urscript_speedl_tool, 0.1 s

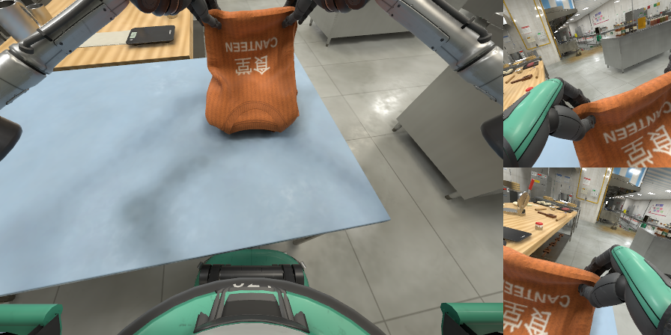R 92 191 564, -46 81 36, 0 -41 91, 3, tips 16 41 123, 20 59 126, 4 58 125, -12 54 122, -27 55 109. L -91 194 559, 46 81 36, 0 40 -92, 3, tips 16 -42 122, 21 -60 126, 4 -60 124, -13 -56 122, -28 -58 109. Base. Head 0 48. Camera 1206, 0 87 50, 100 0 0

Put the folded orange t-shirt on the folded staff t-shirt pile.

speedl(in_tool([-0.015, 0.043, 0.022, 0.00, 0.00, 0.00]), a=5) # right
rq_move(255) # right
set_thumb([0.000, 0.000, 0.000]) # right
set_index([0.000, 0.000, 0.000]) # right
set_middle([0.000, 0.000, 0.000]) # right
set_ring([0.000, 0.000, 0.000]) # right
set_little([0.000, 0.000, 0.000]) # right
speedl(in_tool([-0.007, -0.043, 0.024, 0.00, 0.00, 0.00]), a=5) # left
rq_move(255) # left
set_thumb([0.000, 0.000, 0.000]) # left
set_index([0.000, 0.000, 0.000]) # left
set_middle([0.000, 0.000, 0.000]) # left
set_ring([0.000, 0.000, 0.000]) # left
set_little([0.000, 0.000, 0.000]) # left
set_base([0.000, 0.000, 0.00])
set_head([0.00, 0.00])
